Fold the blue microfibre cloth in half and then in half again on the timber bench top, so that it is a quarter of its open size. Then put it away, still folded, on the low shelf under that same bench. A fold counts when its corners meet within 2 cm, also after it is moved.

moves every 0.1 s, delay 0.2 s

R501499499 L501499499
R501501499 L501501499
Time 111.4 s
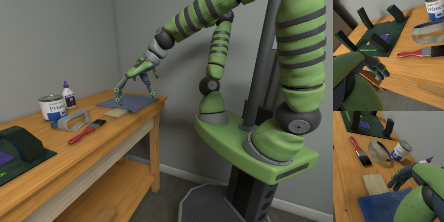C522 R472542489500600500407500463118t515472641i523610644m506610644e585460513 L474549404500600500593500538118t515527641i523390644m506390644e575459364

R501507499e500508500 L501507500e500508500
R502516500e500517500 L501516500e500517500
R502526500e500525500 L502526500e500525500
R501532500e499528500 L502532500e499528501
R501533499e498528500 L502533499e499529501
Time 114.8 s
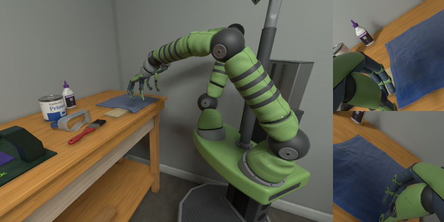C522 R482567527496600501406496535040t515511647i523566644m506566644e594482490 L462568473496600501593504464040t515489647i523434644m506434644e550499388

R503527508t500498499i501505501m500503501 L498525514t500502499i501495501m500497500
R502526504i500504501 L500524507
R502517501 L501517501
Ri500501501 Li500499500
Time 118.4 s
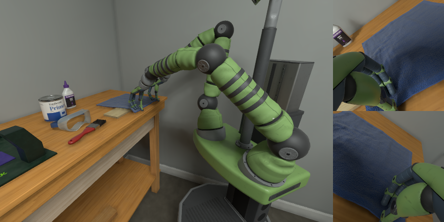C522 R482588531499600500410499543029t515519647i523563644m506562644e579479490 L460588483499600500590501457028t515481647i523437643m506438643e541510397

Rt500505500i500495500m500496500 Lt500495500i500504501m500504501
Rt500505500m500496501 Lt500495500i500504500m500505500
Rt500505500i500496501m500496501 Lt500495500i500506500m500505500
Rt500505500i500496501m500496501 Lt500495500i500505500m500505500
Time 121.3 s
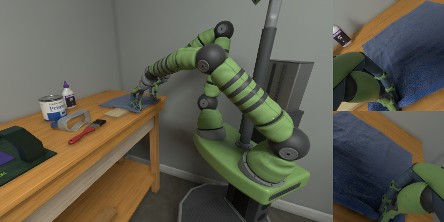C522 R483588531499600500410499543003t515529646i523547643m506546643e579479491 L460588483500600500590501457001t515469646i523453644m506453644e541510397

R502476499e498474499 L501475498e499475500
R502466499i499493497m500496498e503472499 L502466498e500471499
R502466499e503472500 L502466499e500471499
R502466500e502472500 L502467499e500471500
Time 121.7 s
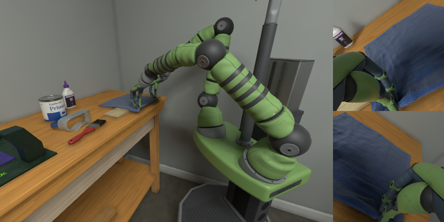C522 R483584531500600500410500543003t515529646i523547643m506546643e579475490 L460584483500600500590500457000t515469646i523453644m506454644e540506397

R501469500t501513499e500471501 L501469500e500472501
R501470500e499471501 L501471500e500472501
R501472499e498471501 L501471500e500472501
R502473499i498492497e498471501 L501473499e499472501
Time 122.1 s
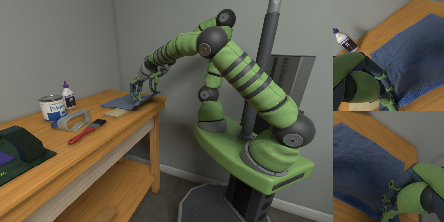C522 R483574531500600500410500543002t515529646i523547643m507546643e580466490 L460574483500600500590500457000t515469646i523453644m506454644e541497396

R502477499e495471502 L501476499e499473501
R501483500e495478502 L502484499e499480501
R501491500e495487502
Rt501513499e497495501
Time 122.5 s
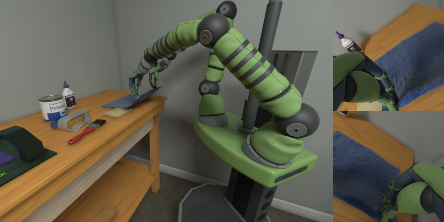C522 R483565531500600500410500543002t515530646i523546644m507546643e580457490 L460565483500600500590500457000t515469646i523453644m506454644e540488397

L501498499
hold
hold
hold
R511497504500499498500 L512497504500499500500
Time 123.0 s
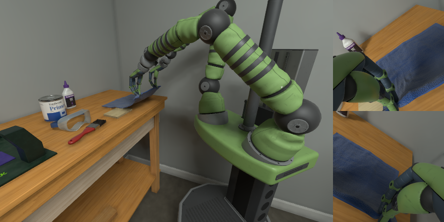C522 R483564531500600500410500543002t515530646i523546644m507546643e578454490 L460564483500600500590500457000t515469646i523453644m506454644e540485397

R521496509499497497500 L524496508500497500500
R532494514498495495500 L537494513500495500500
R539493517497494495500 L545492514500494500500
R542492515497494494500 L548491513500494500500
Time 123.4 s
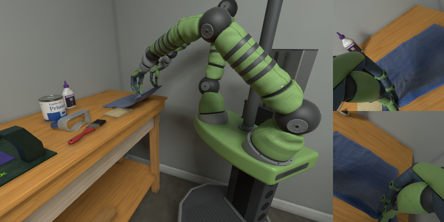C522 R485564532501600500410501543002t515530646i523546644m507546643e581454491 L462564483500600500590500457000t515469646i523453644m506454644e542483397

R543490512498495494500 L549490509499495500500
R543488506498497494500 L550488503
R542486502498498494500 L549486499
R537486498498499495500 L544486495
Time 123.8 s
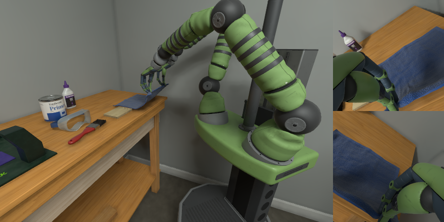C522 R498562537507600497407508537002t515530646i524546644m507546643e593457495 L476561487500600500593500463000t515469646i523453644m506453644e551476400

R532488496499500495500 L537488494
R521492497 L525492495
hold
hold
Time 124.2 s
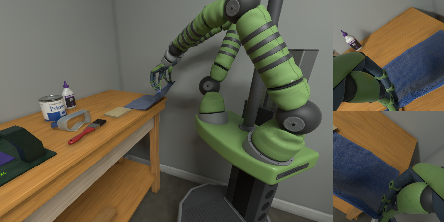C522 R511557536513599495407514535002t515530646i523546644m507546643e604461491 L492557486500600500593500464000t515469646i523453644m506453644e561469398

R501499499
hold
hold
hold
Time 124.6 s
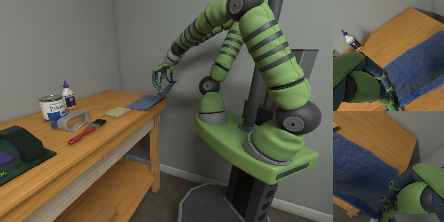C522 R513557536514599495408515535002t515530646i524546644m507546643e606461489 L494557486500600499593500464000t515469646i523453644m506453644e563468398

R490500504 L492500503
R479502509 L482502508
R465504515 L470505513
R456507519 L463507516
R452509519500499500500 L458509517500499498500
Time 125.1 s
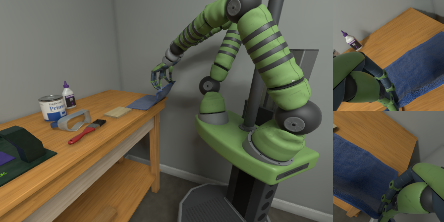C522 R509557538514599495408515535002t515530646i523546644m507546643e603461491 L491557487500600499593500464000t515469646i523453644m506453644e562469398

R450511519 L454511517500499496500
R449514518499498499500 L451514518498498493500
R449517517499498498500 L450517517497498490500
R454520514499497497500 L452520514496497488500
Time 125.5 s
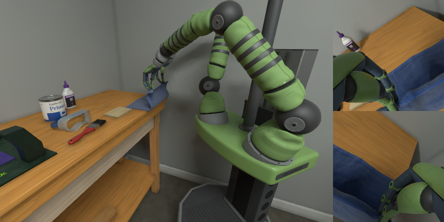C522 R494560544515599495407516534002t515530646i523546644m507546643e588457501 L478560493503600499594497465000t515469646i523453644m506453644e552477405

R459522512500497497500 L457522512496497488500
R467523509500497498500 L465524508497497490500
R473524508 L473525507
R479525506 L479526505
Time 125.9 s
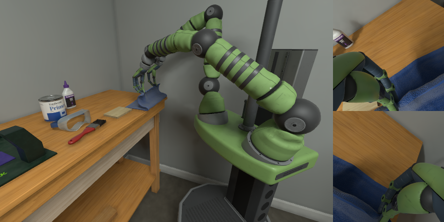C522 R480567550519598494407520531002t515530646i523546644m507546643e569457510 L463566499516599494593483468000t515469646i523453644m506454644e539497415

R483527505 L483527505
R486528504 L486528504
R488529503 L488530504
R490527503 L490527503
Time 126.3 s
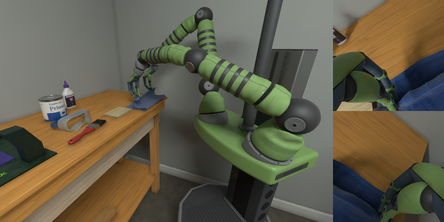C522 R472575552519598494407520530002t515530646i524546644m507546643e556459515 L456575501520598493593479470000t515469646i523453644m506454644e534513423

R492523502 L492523502
R495516501 L495516501
hold
L500503499
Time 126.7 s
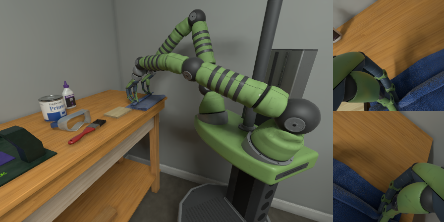C522 R469584553519598494407520530002t515530646i523546644m507546643e547461517 L452584502519598493593480470000t515469646i523453644m506454644e532522427

R501499500
hold
hold
R501499499
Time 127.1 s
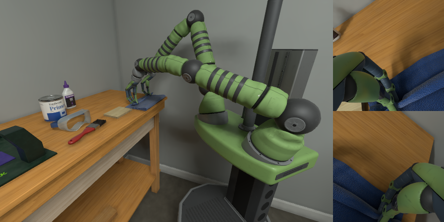C522 R468585553519598494407520530002t515530646i523546644m507546643e545462518 L452585502519598493593480470000t515469646i523453644m506454644e532524428

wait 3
Rt500512500i498493497m499497499 Lt501487499i499506497m499503498
Rt500504501i499502499m500505500 Lt501497500i500498499m500495499
Rt500491501i500515500m500516501 Lt500511501i500485500m500484500
Rt500483500i500521500m500520500 Lt500519500i500480500m500480500
Rt500482499i500518500m500516500 Lt500520500i500482501m500484501
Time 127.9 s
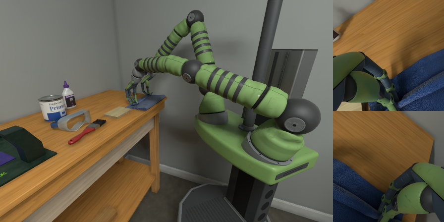C522 R468586553519598494407520530003t515530647i523547644m506547643e545462518 L452585502519598493593480470001t515468646i523452643m506452643e532524428

Rt500491499i500509500 L503499499t500510499i500491500
Lt500503500i500498500
hold
hold
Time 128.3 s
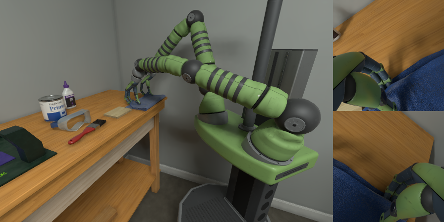C522 R468586553519598494407520530041t515513646i523569643m506568644e545462518 L452585502519598493593480470041t515488646i523431644m506432644e532524428

hold
R500495500 L501495500501500501500
R497485501 L498485500502500504500
R495474502 L495474499502500506500
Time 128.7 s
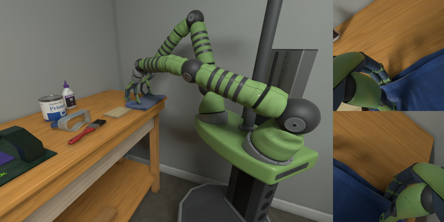C522 R468586553519598494407520530041t515513646i523569644m506569644e545462518 L452585502519598493593480470041t515488646i523431644m506431644e532524427

R497468504500497501500 L494466493503501508500
R501469505499492501500 L495465486503504508500
R504477505499486502500 L497470477504510508500e496456460
R505485503498481503500 L499477469504517506500
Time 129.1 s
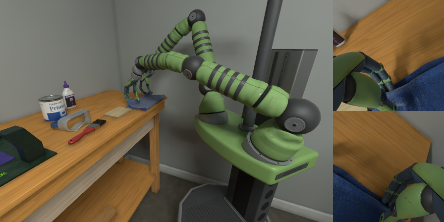C522 R467581554519598494407520530041t515513646i523569644m506569644e547461517 L450581502515599495594484469041t515488646i523431644m506431644e532519426

R505491502498477504500 L502482460504521505500
R505494502498476504500 L503484454504524505500
R506494502498475504500 L504484450504524505500
R506495502498475504500 L504484448504525505500
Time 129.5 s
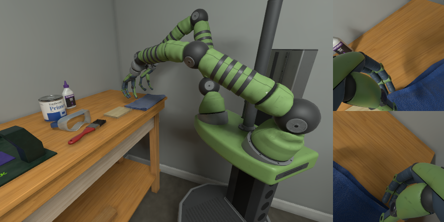C522 R467574555518598495403518516041t515513646i523569644m506569644e550461517 L448572496507600498591492458041t515488646i523431644m506431644e531505411

R507495502498475504500 L504484447504524505500
R507496503498475504500 L504484447504524505500
R508495503498475504500 L504484447504524504500
R509496504498475504500 L503484448504524504500
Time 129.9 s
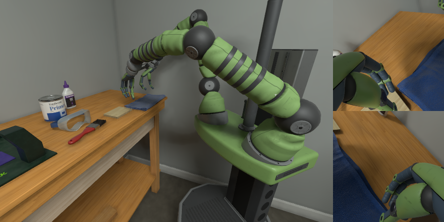C522 R469573556514599498402514486041t515513646i523569644m506569644e549461518 L448567478501600501574500433041t515488646i523431644m506431644e528496388

R509496504498475504500 L503485452504522504500
R509497504498476504500 L502488460504519503500
R510496504498476504500 L502491471503513502500
R510496503497476504500 L502494482501508501500
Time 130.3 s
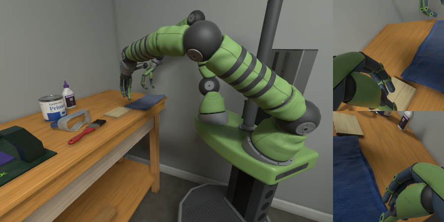C522 R471572558510599499409509459041t515513646i523569644m506569644e546462519 L448563462496600506555507417041t515488646i523431644m506431644e526497367

R510496504498475504500 L502497491500504500500
R509496504498475504500 L502498497500502500500
R509497504498475504500
R508497503498476504500
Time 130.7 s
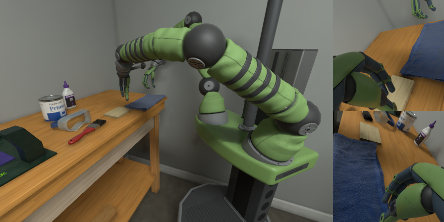C522 R473571559506600499421504439041t515513646i523569644m506569644e542464520 L448560455495600509544510411041t515488646i523431644m506431644e525500358

R508498502498476503500
R507498502498476503500
R506499502498475503500
R506501502498477503500 L501499499
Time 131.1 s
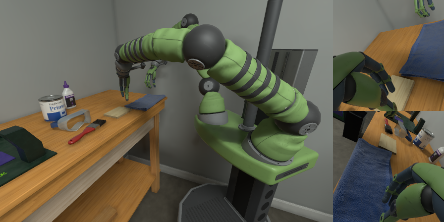C522 R475570560502600498442499418041t515513646i523569644m506569644e537466522 L448560455496600509544510411041t515488646i523431644m506431644e525500357

R507505503498483503500
R508510503499490502500
R507516503
R505518501500498500500
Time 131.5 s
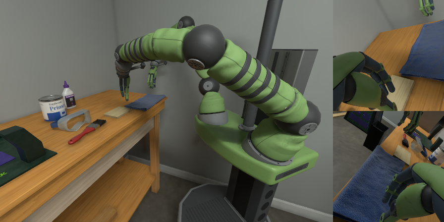C522 R477571561499600496465496406041t515513646i523569644m506569644e532469524 L448560455496600509544510411041t515488646i523431644m506431644e525500357

R503514500
hold
hold
hold
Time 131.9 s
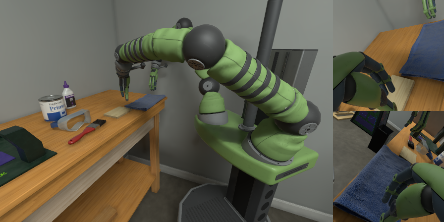C522 R478576561498600495469495405041t515513646i523569644m506569644e529471525 L448560455496600509544510411041t515488646i523431644m506431644e525500357

R504510497500503500500
R506520494500505500500
R507527494500506500500
R506525495500505500500
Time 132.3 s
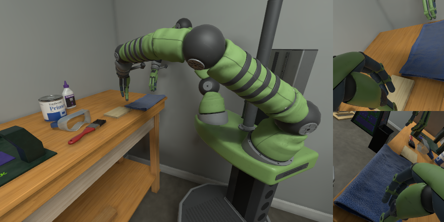C522 R478577561498600495469495405041t515513646i523569644m506569644e529471526 L448560455496600509544510411041t515488646i523431644m506431644e525500357

R504521497
R503517498
R502512499
hold
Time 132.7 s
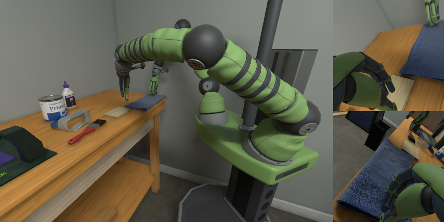C522 R480585560498600495463495407041t515513646i523569644m506569644e527472527 L448560455496600509544510411041t515488646i523431644m506431644e525500357

hold
hold
Rt500503500i500498501m500498501
R501504499t500505501i500496501m500496501
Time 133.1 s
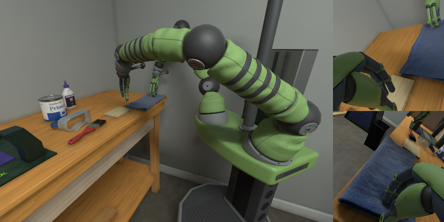C522 R480588559498600495463495407041t515513646i523569643m506568643e526473527 L448560455496600509544510411041t515488646i523431644m506431644e525500357

Rt500505500i500496500
Rt500505500i500494500m500495500
Rt500505500m500495500
R502504501t500505500i500495500m500495500
Rt500505500i500501500m500496500
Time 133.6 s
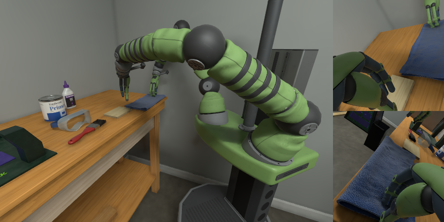C522 R480588559498600495463494407032t515517647i523565644m506564643e526473527 L448560455496600509544510411041t515488646i523431644m506431644e525501357

Rt500505500m500496500
Rt500505500m500496500
Rt500505500m500501501
Rt500505500
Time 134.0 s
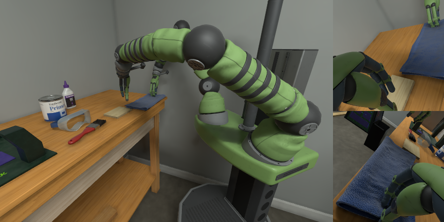C522 R480588559498600495463494407026t515521647i523563643m506561643e526473527 L448560455496600509544510411041t515488646i523431644m506431644e525501358

Rt500505500
Rt500505500
Rt500505500
Rt500505500
hold
Rt501505500
hold
Rt500504500
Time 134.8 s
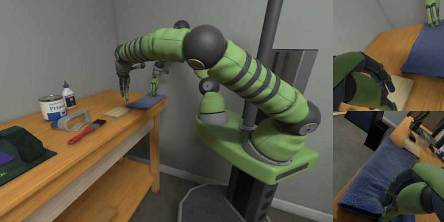C522 R480588560498600495463494407020t514527646i523564643m506561643e526473527 L448560455496600509544510411041t515488646i523431644m506431644e525501358

Rt500504500
R501499498
R500491494
R498484490t500504500
R496477485t500503499
